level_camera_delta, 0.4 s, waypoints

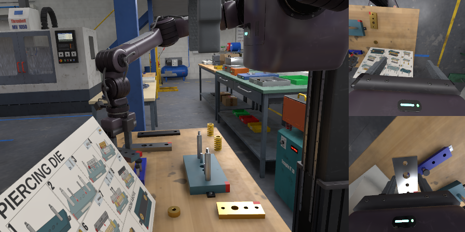R -179 315 787, 0 100 0, 49 0 87, 56. L 33 -6 328, 0 100 1, 2 1 -100, 110. Base. Camera 431, -1 25 97, 100 4 0

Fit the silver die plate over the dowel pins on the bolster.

R593499524500566499490 L499500500500499500500 B500500500
